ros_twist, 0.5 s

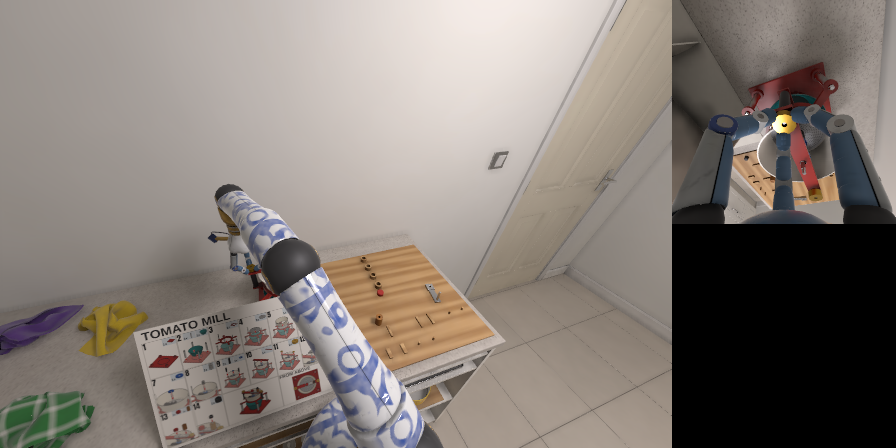R 601 238 1090, -1 1 -100, 65 -76 -1, 20, tips 0 -18 145, 17 8 145, -16 8 145. Base. Camera 24 126 1621, 78 -24 -57, -30 -96 0

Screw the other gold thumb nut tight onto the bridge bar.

twist: {linear: {x: 0.000, y: -0.001, z: -0.001}, angular: {x: -0.02, y: 0.01, z: -2.20}}
gripper: {position: 0.005}
thumb: {thumb_x: 0.000, thumb_y: 0.003, thumb_z: -0.002}
index: {index_x: -0.002, index_y: 0.001, index_z: -0.001}
middle: {middle_x: 0.002, middle_y: -0.001, middle_z: -0.001}
cmd_vel: {linear: {x: 0.000, y: 0.000}, angular: {z: 0.000}}
